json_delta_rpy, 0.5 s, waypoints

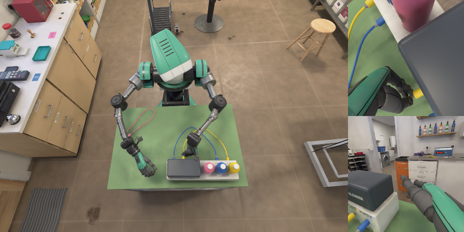R 773 -113 101, 10 70 -71, 96 11 24, 0, tips 65 95 80, 23 80 105, 5 84 111, -14 79 106, -31 68 92. L 693 71 49, 13 -66 -74, 4 -74 67, 2, tips 14 -34 126, 24 -50 126, 6 -51 126, -10 -41 61, -21 -40 55. Base. Camera 944 59 1120, -45 -5 -89, 0 100 -6

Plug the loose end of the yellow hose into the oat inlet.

{"right": {"position": {"x": 44.5, "y": 15.5, "z": -37.4}, "rotation": {"roll": 8.6, "pitch": -1.5, "yaw": -7.8}, "thumb": {"thumb_x": 0.6, "thumb_y": -0.3, "thumb_z": 0.4}, "index": {"index_x": 0.0, "index_y": -0.2, "index_z": -0.4}, "middle": {"middle_x": 0.0, "middle_y": -0.1, "middle_z": 0.0}, "ring": {"ring_x": 0.0, "ring_y": -0.1, "ring_z": 0.0}, "little": {"little_x": 0.0, "little_y": -0.1, "little_z": 0.0}}, "left": {"position": {"x": 1.7, "y": -0.4, "z": -0.6}, "grip": 0.00, "thumb": {"thumb_x": 2.2, "thumb_y": -13.5, "thumb_z": -3.9}, "index": {"index_x": -1.5, "index_y": 5.9, "index_z": -2.3}, "middle": {"middle_x": -0.5, "middle_y": 5.3, "middle_z": -2.7}, "ring": {"ring_x": -0.1, "ring_y": 0.0, "ring_z": 0.2}, "little": {"little_x": 0.4, "little_y": -0.2, "little_z": -0.3}}}
